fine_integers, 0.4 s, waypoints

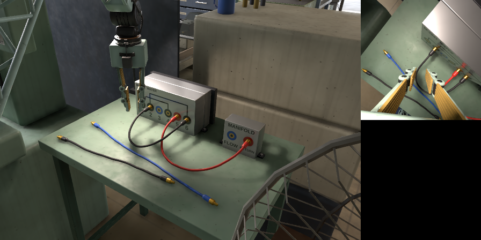R 817 357 128, 1 -1 -100, 54 -84 1, 34. Base. Camera 55 -376 675, 71 48 -51, 57 -82 1
81692,35719,12801,30028,8890,86,3416,0,0,0

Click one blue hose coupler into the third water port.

77727,45022,11523,27353,15365,43,3415,-17,4,0
